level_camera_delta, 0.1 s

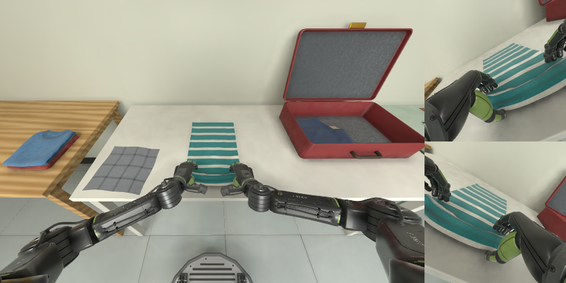R 92 599 355, -20 93 31, 1 -31 95, 55, tips 15 11 125, 21 82 125, 5 81 125, -12 81 122, -27 82 109. L -80 597 363, 20 93 30, 0 31 -95, 57, tips 15 -10 125, 21 -82 126, 4 -81 126, -13 -81 121, -27 -82 111. Base. Head 0 46. Camera 626, 0 72 70, 100 0 0

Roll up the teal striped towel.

R500499502496500500492t500503500i500495500m499497500r500497500l500498500 L500500501496500500493t500496500i500505500m500503500r500503500l499492498 E500500
